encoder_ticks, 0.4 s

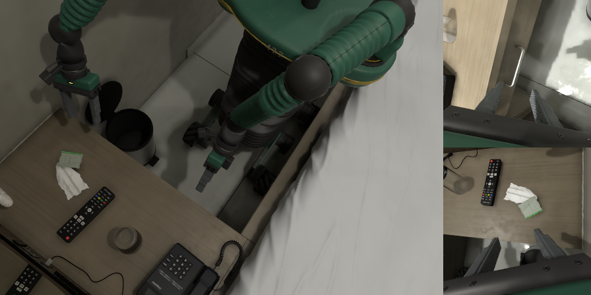R joints 17 60 -10 79 50 38 102, 617 -349 286, 32 22 -92, 31 -94 -12, 68. L joints -12 80 18 100 37 -43 66, 525 25 125, 57 2 -82, -82 -7 -57, 54. Torso joints 483. Base. Camera 832 142 1192, -38 -12 -92, -56 82 13
2247,2735,1934,2952,2615,2476,3208,68,1914,2957,2256,3187,2473,1562,2802,54,483,0,0,2048

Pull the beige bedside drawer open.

2264,2831,1965,2847,2640,2396,3160,65,1838,3124,2241,3066,2373,1356,2885,48,483,0,0,2048
